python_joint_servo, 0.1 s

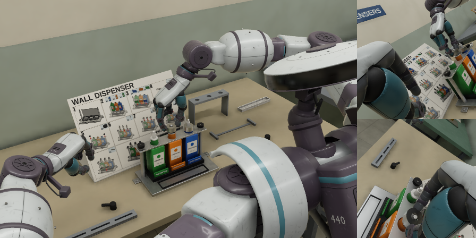R joints 132 28 -88 107 105 -58 -12, 620 138 986, 0 -2 -100, -1 100 -2, 15, tips 22 34 153, 23 82 155, 8 56 78. L joints 121 116 -86 125 154 -38 -69, 504 451 1014, 42 -41 -81, -58 57 -58, 4, tips 21 -41 153, 24 -76 155, 8 -54 93. Torso joints 313. Base. Camera -383 575 1671, 77 -36 -52, -43 -90 -2
right.servo_j([2.303, 0.481, -1.529, 1.871, 1.832, -1.015, -0.212])
right.gripper.move(0.015)
right.move_thumb(0.022, 0.034, 0.153)
right.move_index(0.023, 0.082, 0.155)
right.move_middle(0.008, 0.056, 0.078)
left.servo_j([2.104, 2.019, -1.507, 2.180, 2.692, -0.669, -1.204])
left.gripper.move(0.004)
left.move_thumb(0.021, -0.041, 0.153)
left.move_index(0.024, -0.076, 0.155)
left.move_middle(0.008, -0.054, 0.093)
torso.move(0.313)
base.move(0.000, 0.000, 0.000)

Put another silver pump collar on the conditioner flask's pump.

right.servo_j([2.300, 0.483, -1.527, 1.870, 1.834, -1.014, -0.215])
right.gripper.move(0.001)
right.move_thumb(0.023, 0.045, 0.151)
right.move_index(0.025, 0.070, 0.152)
left.move_index(0.023, -0.076, 0.155)
